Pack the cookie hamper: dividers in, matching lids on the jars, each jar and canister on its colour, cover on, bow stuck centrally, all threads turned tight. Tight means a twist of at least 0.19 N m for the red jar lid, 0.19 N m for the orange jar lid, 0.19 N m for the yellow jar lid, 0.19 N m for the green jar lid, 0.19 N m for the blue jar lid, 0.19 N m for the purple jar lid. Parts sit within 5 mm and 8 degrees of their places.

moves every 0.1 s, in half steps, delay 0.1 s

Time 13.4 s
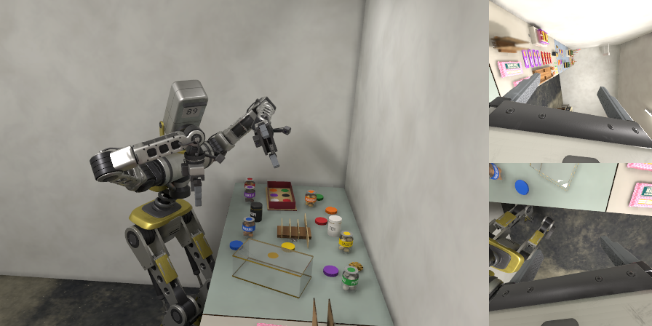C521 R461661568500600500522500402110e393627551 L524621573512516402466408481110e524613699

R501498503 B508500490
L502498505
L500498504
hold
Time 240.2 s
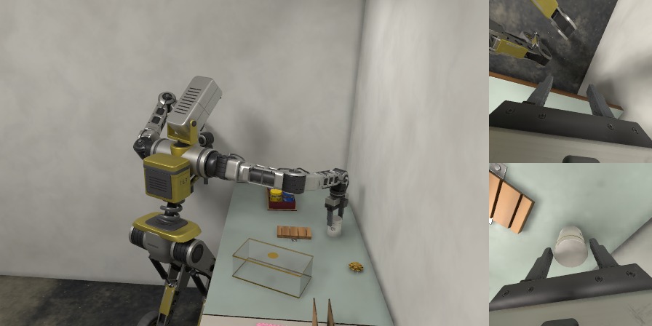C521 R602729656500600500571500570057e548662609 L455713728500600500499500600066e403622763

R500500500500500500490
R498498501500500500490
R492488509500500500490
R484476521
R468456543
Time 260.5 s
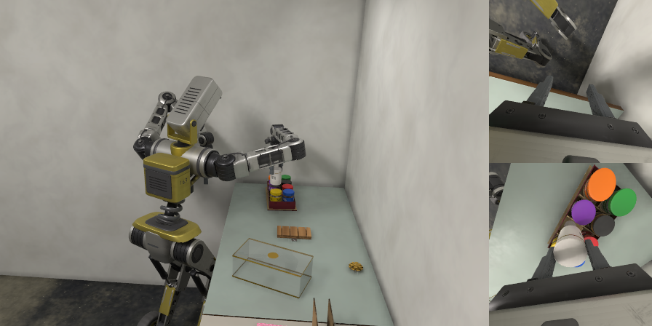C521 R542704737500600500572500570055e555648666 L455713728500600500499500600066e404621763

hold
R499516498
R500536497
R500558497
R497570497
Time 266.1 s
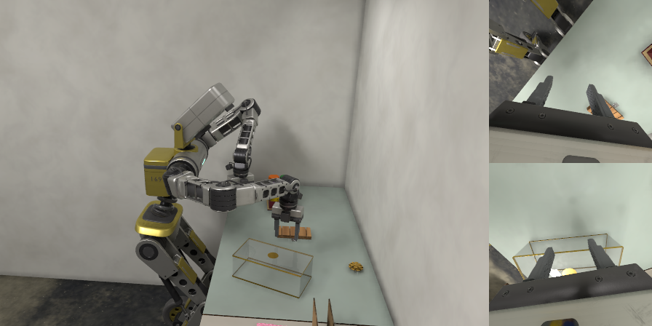C521 R541713592500600501593500464065e482651550 L498713667500600500591500542066e509621728

B500500442
B500500448
B500500454
B500500460
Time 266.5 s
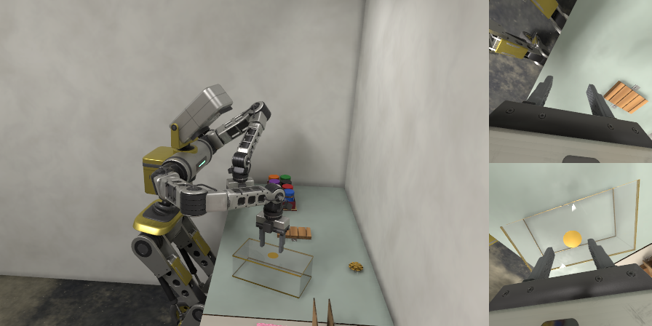C521 R526713573500600501585500447065e460651542 L497713655500600500597500525066e519621713

B500500466
R501500502 B500500473
B500500480
L501500502 B500500487
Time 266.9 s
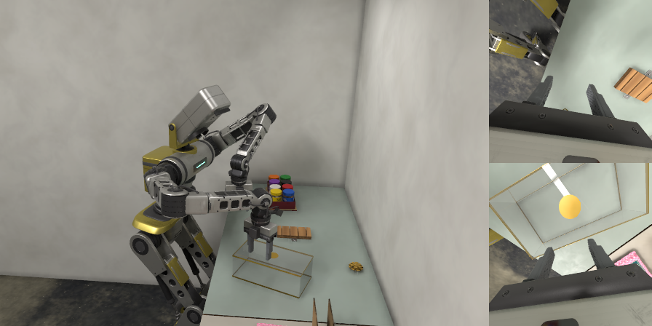C521 R516713563500600501579500439065e447651539 L496713648500600500599500514066e524621703

R503500501 B500500494
hold
hold
hold
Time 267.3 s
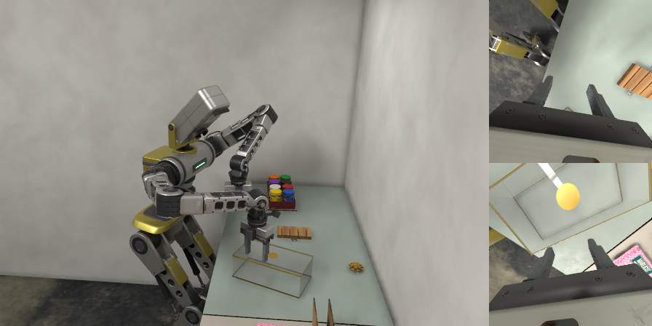C521 R514713561500600500577500437065e445651539 L496713646500600500599500512066e525621701

R504502492500494500500 L508500490500504500500
R512504485500486500539 L519500475500508500500
R518506476500480500500 L538500453500514500500
R520508472500478500500 L555500435500520500500
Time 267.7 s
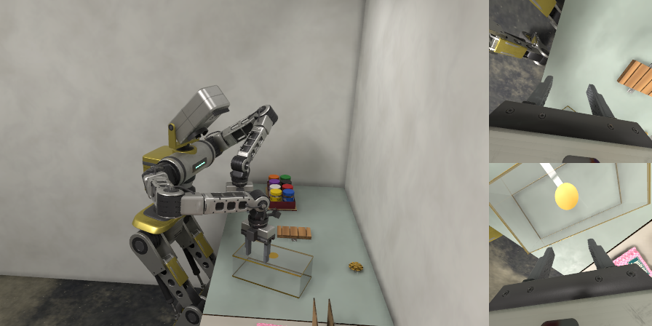C521 R515713560500600501581500441065e445652539 L498713644500600500600500509066e525622700

R518510476500480500500 L568500421500526500500e511532462
R514510481498484501500 L574500412500530500539e507534452
R508506490498490501500 L577500410499530498500e504540445
L579500409499530498500e501546440
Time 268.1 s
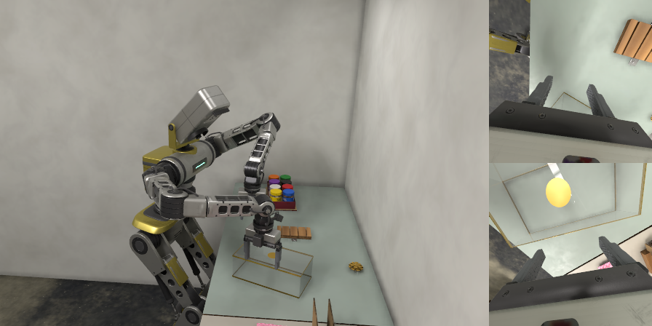C521 R519715555500600500588500453104e448653540 L512713628499600500600501490080e528630692

L579500409499530498500e495548434
L574502410499530498500e487550430
R499500498 L569506416499528498500e480554427
L563510425499524498500e471552428
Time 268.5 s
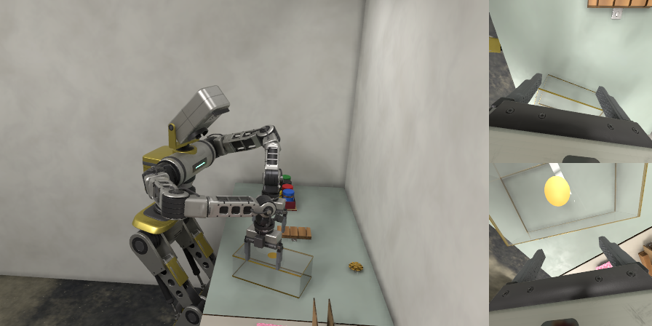C521 R519716554500600500589500455104e448653540 L529713608500600501595501468105e527640677

L547512447499518498500e472540444
L528510470499510498500
L512506485499504498500
hold
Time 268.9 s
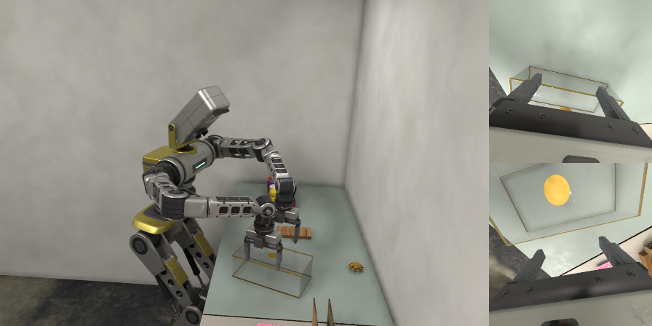C521 R519716554500600500589500455104e448653540 L539715596500600501589501455105e521650665

hold
hold
R501512502 L503512498
R502530503 L502528496
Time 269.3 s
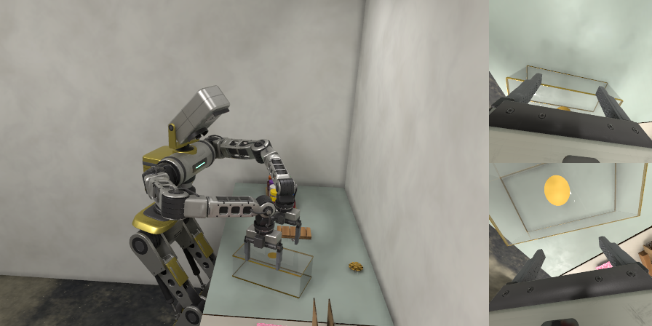C521 R519716554500600500589500455104e448653540 L539716595500600500589500455105e521650664

R503552505 L498552494
R503564505501500497500 L498564494
R502556503 L498556497
R502538503500500500500e507508503 L498538497
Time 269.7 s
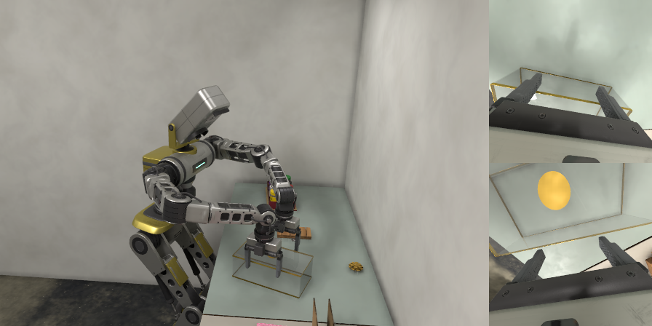C521 R519726555500600500589500455104e450658540 L539726594500600500589500455105e521657662

R506518508 L494518492
R508504512 L494506487
R505500511 L494500487
R504500509 L496500491
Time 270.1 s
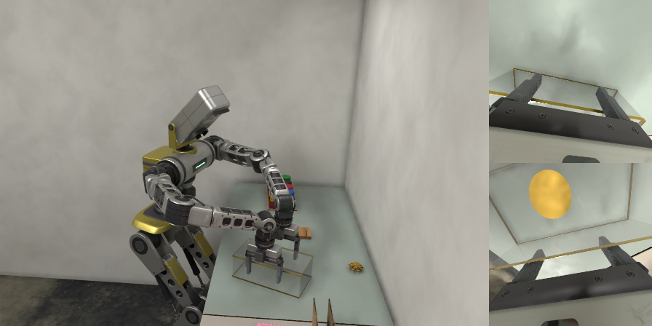C521 R520731557500600500589500455104e452659541 L539731593500600500589500455105e519660660

R504500509 L496500491
R505500511 L494498492
R504494509 L494494492
R504486509 L494484492
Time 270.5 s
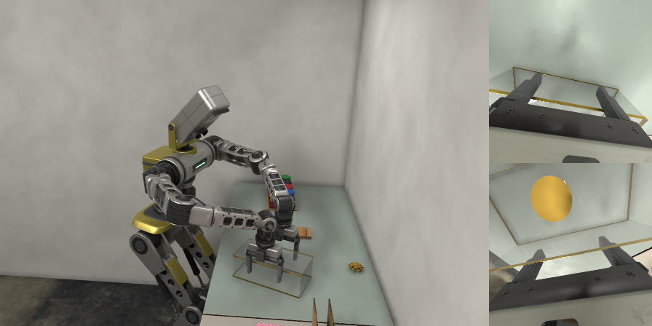C521 R521731557500600500589500454104e452659542 L538731592500600501589500454105e518661659

R503466508 L494466494
R501448509 L494448494e497466499
R500432507 L495430496e496454501
R502422506 L497420495
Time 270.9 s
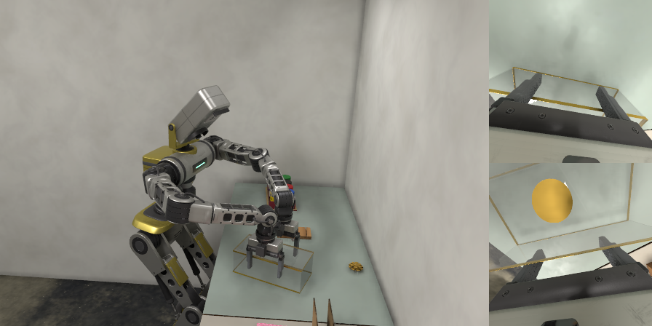C521 R521724558500600500589500455104e451657541 L538725592500600500589500455105e518657660

R502420506 L497420495
R502426506 L495428496
R501446504 L495446496498500501500
R501466504 L498464497
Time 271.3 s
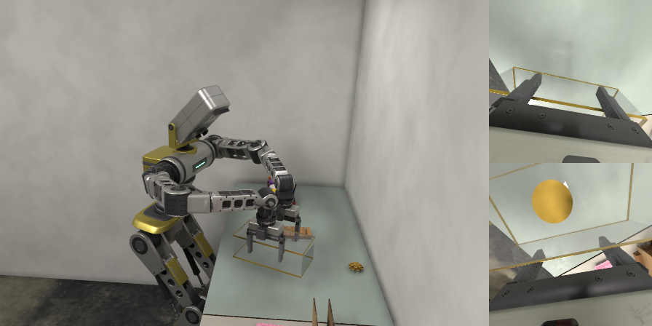C521 R521708558500600500589500455104e450651542 L538708591501600500589500455105e517649660

R502482503 L498482497
hold
R501498504
hold
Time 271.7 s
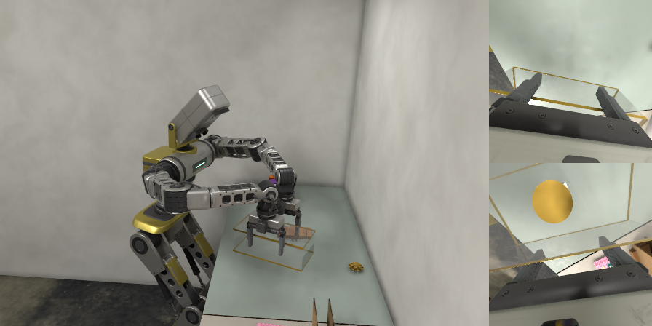C521 R521704558500600500589500454104e450649542 L538704591500600500589500455105e517647660

hold
B500500501
B500500504
B500500507
B500500509
B500500511
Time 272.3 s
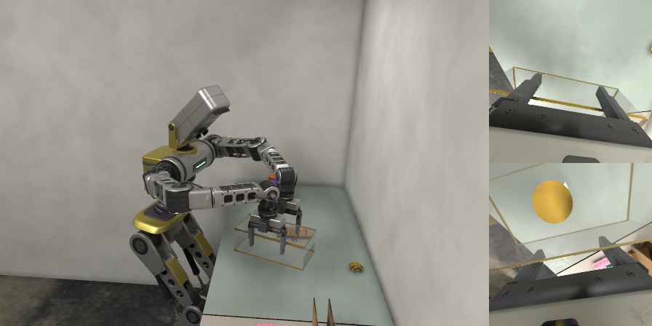C521 R522704559500600500590500456104e452649542 L539704593500600500590500456105e517647661

B500500513
B500500515
B500500516
B500500516
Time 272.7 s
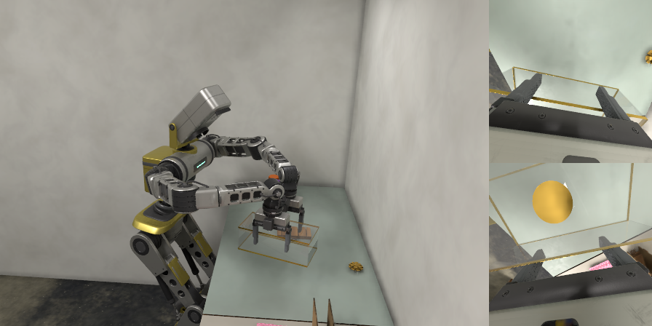C521 R527704563500600500591500460104e456649543 L542704597500600500591500460105e517647665

B500500516
B500500516
B500500516
B500500514
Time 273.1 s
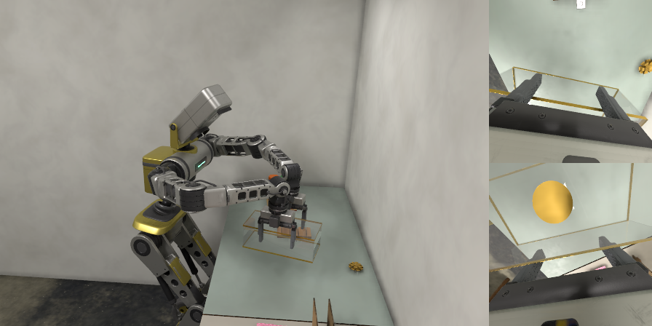C521 R532704568500600500593500464104e462649545 L545704603500600500593500464105e517647669

B500500512
B500500510
B500500508
B500500505
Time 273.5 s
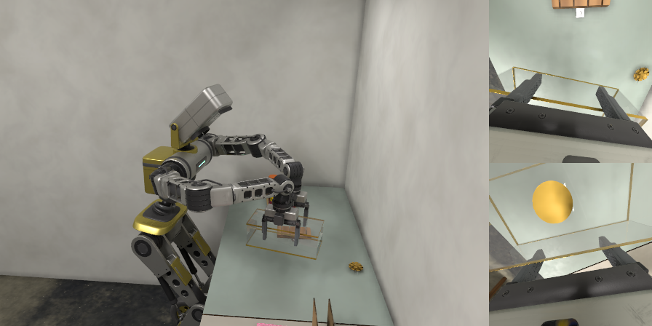C521 R535704572500600500595500467104e467649546 L547704607500600500595500468105e516647672

hold
B500500501
B500500503
B500500506
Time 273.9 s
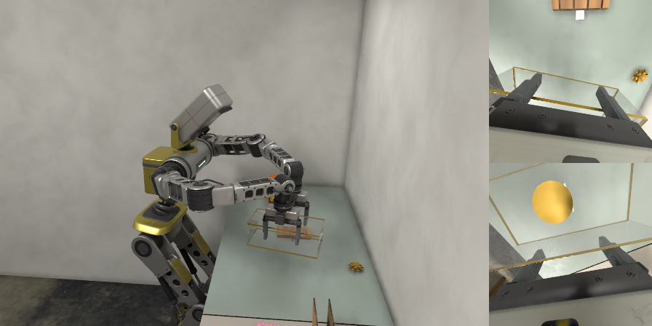C521 R536704573500600500595500468104e468649546 L548704608500600500595500468105e516647673

B500500509
B500500511
B500500513
B500500514
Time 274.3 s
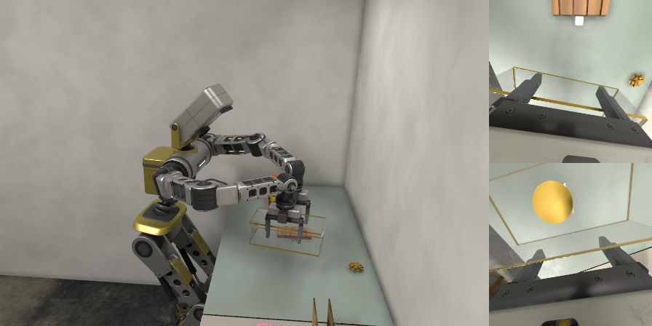C521 R538704576500600500596500471104e471649547 L549704612500600500596500471105e516647675

B500500515
B500500516
B500500517
B500500516
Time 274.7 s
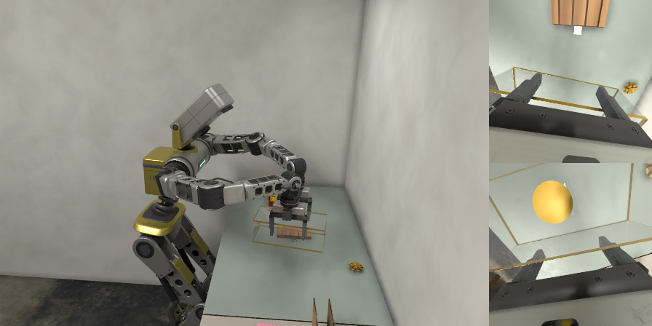C521 R542704581500600500597500476104e476649549 L552704617500600500597500476105e516647679

B500500515
B500500514
B500500513
B500500511
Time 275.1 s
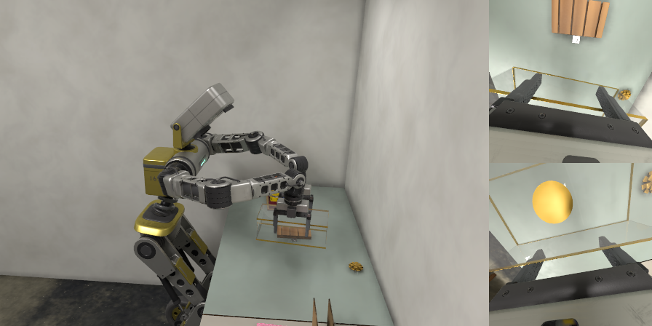C521 R546704586500600500598500480104e482649552 L554704623500600500598500480105e515647683

B500500509
B500500506
B500500503
hold
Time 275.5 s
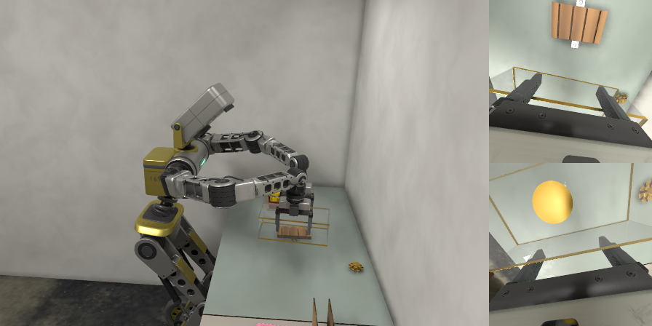C521 R548704589500600500598500482104e485649553 L555704626500600500598500482105e514647686

B500500502
B500500505
B500500508
B500500510
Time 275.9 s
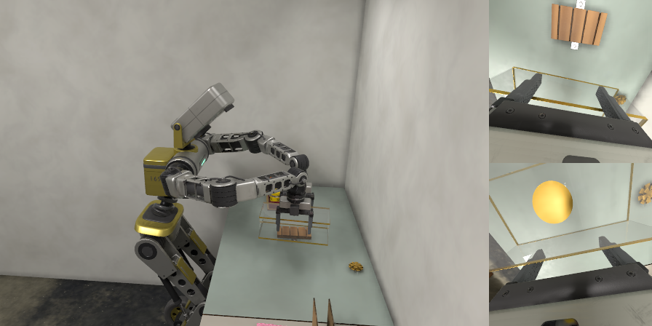C521 R549704590500600500599500483104e486649554 L555704627500600500599500483105e514647686

B500500512
B500500514
B500500515
B500500516
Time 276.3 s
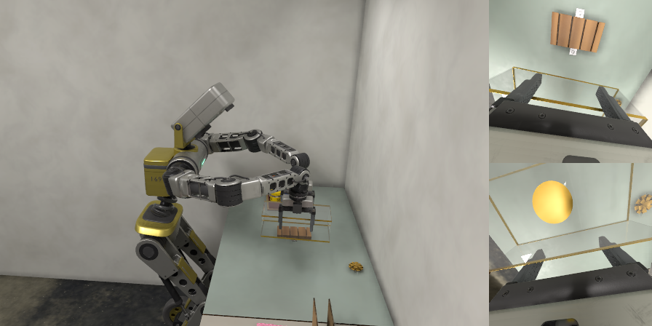C521 R551704595500600500599500487104e490649556 L556704632500600500599500487105e513647689

B500500517
B500500517
B500500516
B500500514
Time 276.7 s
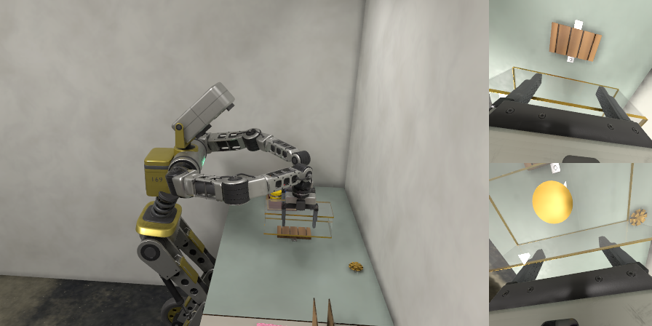C521 R554704601500600500600500492104e495649559 L558704638500600500600500492105e512647694

B500500513
B500500511
B500500509
B500500507
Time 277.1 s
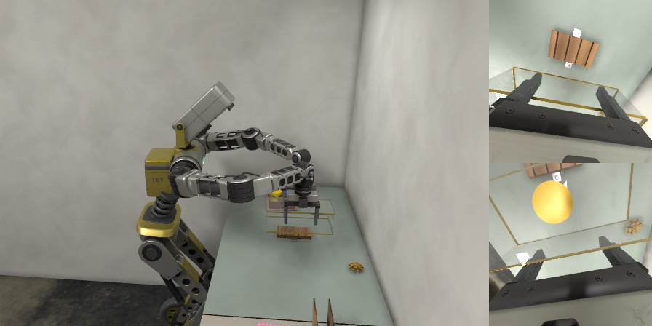C521 R557704606500600500600500496104e499649562 L559704643500600500600500496105e510647697

B500500504
B500500502
B500500502
B500500504
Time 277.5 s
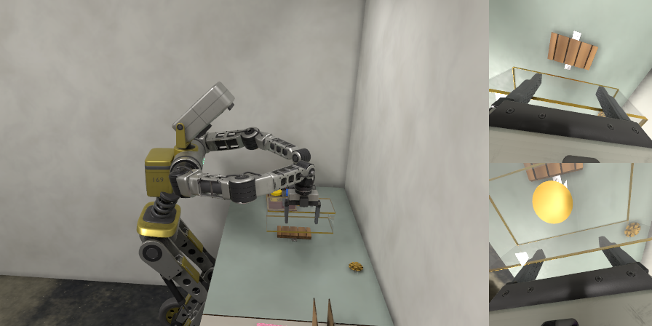C521 R558704608500600500600500497104e501649563 L559704645500600500600500497105e510647698

B500500507
B500500509
B500500511
B500500513
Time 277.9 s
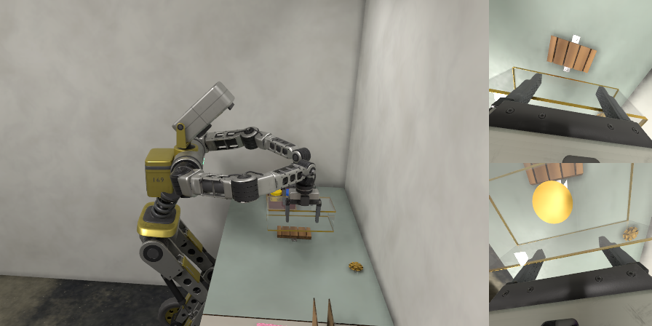C521 R559704610500600500600500500104e503649564 L559704648500600500600500500105e509647700

B500500515
B500500516
B500500517
B500500517
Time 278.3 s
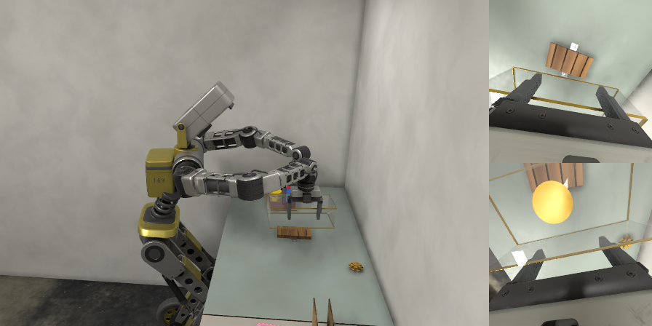C521 R561704616500600500600500504104e507649567 L560704654500600500600500504105e508647703

B500500516
B500500515
B500500513
B500500512
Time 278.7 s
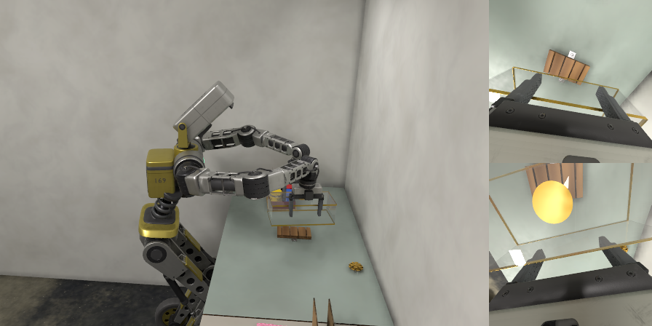C521 R564704623500600500600500509104e512649571 L560704660500600500600500509105e506647707

B500500510
B500500508
B500500505
hold
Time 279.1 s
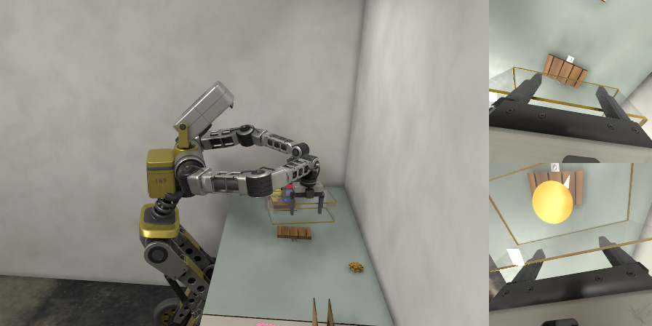C521 R565704626500600500599500512104e515649574 L560704664500600500599500512105e504647709

B500500501
B500500503
B500500506
B500500508
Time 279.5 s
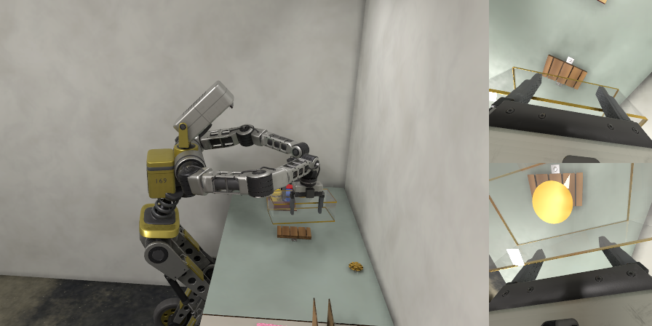C521 R565704628500600500599500513104e515649575 L560704665500600500599500513105e504647710

B500500511
B500500513
B500500514
B500500515
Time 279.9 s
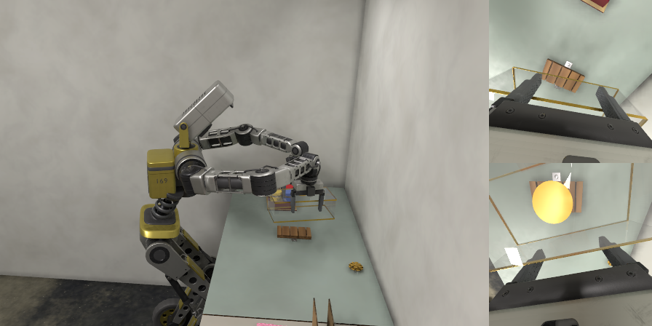C521 R566704633500600500599500516104e518649577 L560704669500600500599500516105e502647712

B500500516
B500500517
B500500517
B500500516
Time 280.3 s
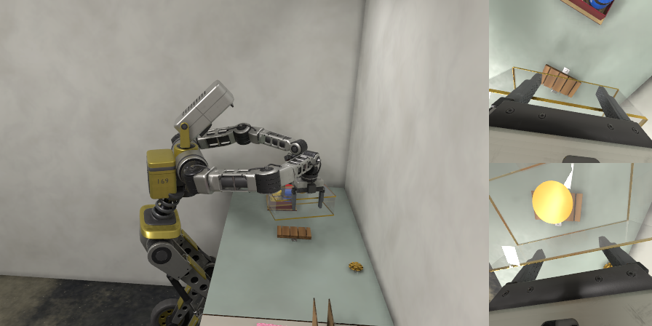C521 R568704639500600500598500521104e522649582 L560704676500600500598500521105e500647716

B500500514
B500500513
B500500512
B500500509
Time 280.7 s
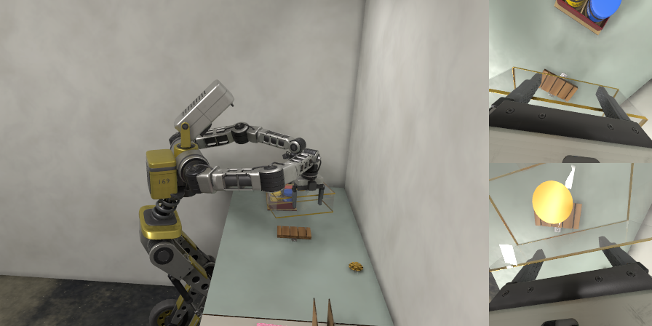C521 R569704645500600500597500525104e526649586 L559704682500600500597500525105e498647719

B500500507
B500500504
hold
B500500502
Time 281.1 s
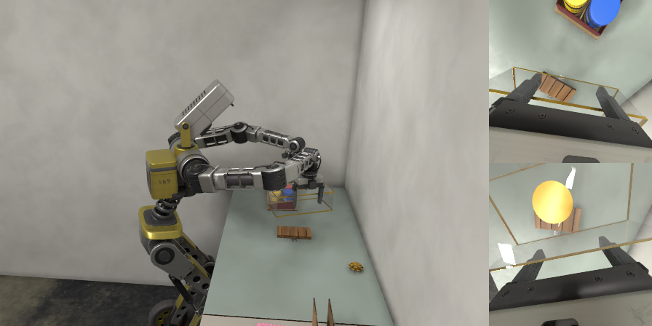C521 R569704648500600500596500527104e528649588 L559704684500600500596500527105e496647720

B500500504
B500500506
B500500509
B500500511
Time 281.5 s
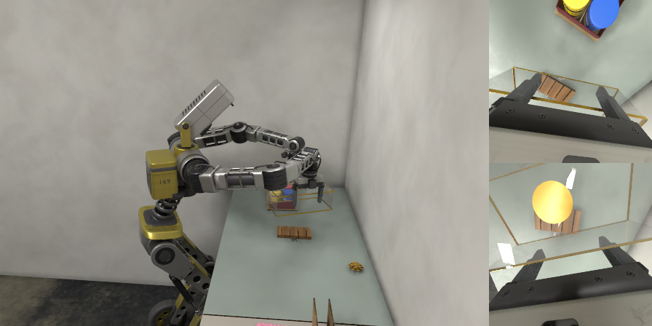C521 R569704650500600500596500528104e529649589 L558704686500600500596500528105e496647721

B500500513
B500500515
B500500516
B500500516
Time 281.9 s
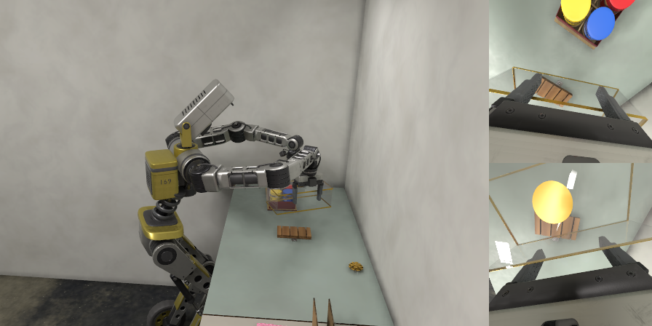C521 R570704656500600500595500532104e531649593 L557704691500600500595500532105e493647723

B500500516
B500500516
B500500516
B500500515
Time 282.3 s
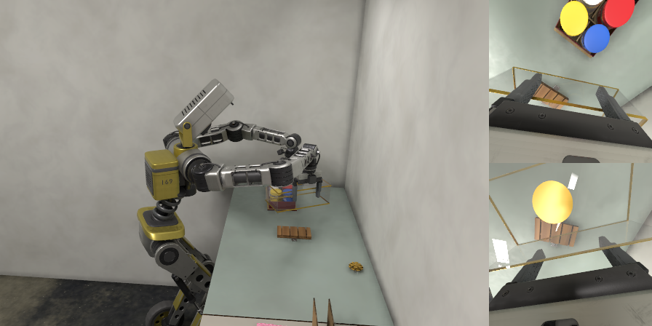C521 R570704663500600500593500537104e535649598 L556704697500600500593500537105e490647727

B500500513
B500500511
B500500508
B500500506
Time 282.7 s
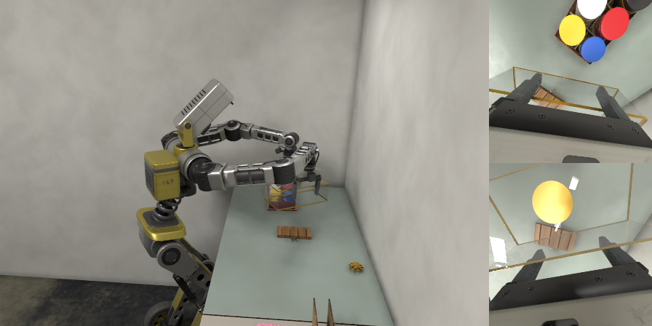C521 R570704668500600500591500540104e537649603 L555704702500600500591500541105e488647729

B500500504
hold
B500500502
B500500504
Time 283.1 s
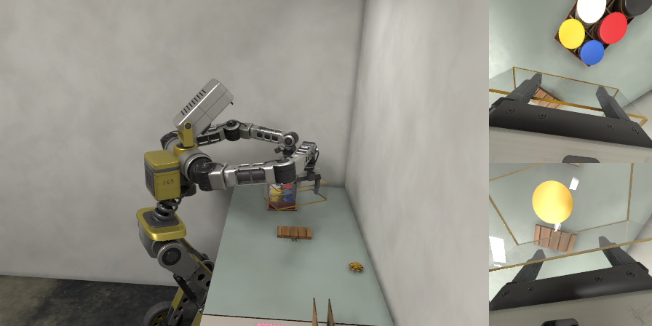C521 R570704669500600500591500541104e538649604 L554704703500600500591500541105e487647730

B500500507
B500500510
B500500512
B500500513
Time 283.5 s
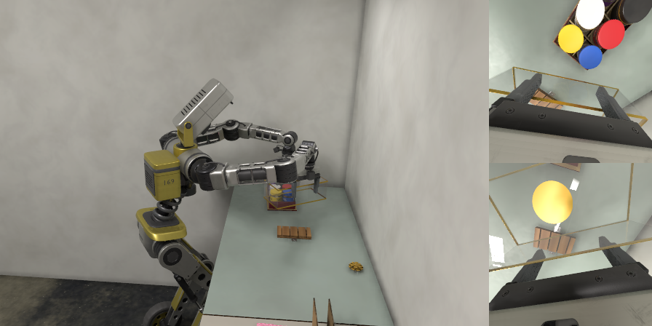C521 R570704673500600500590500544104e539649606 L553704706500600500590500544105e486647731

B500500515
B500500516
B500500516
B500500516
